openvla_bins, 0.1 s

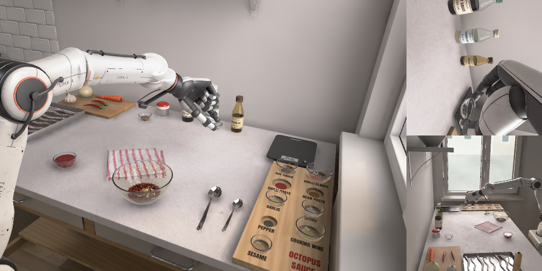R 36 -49 1059, 66 73 18, 25 -44 87, 28, tips 22 33 176, 22 100 178, 9 64 89, -14 61 80, -31 59 72. Base. Camera 568, 5 -90 -44

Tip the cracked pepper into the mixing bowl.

113 133 113 128 133 130 24 128 128 128 128 128 128 128 128 128 128 128 128 128 128 128 128 128 128
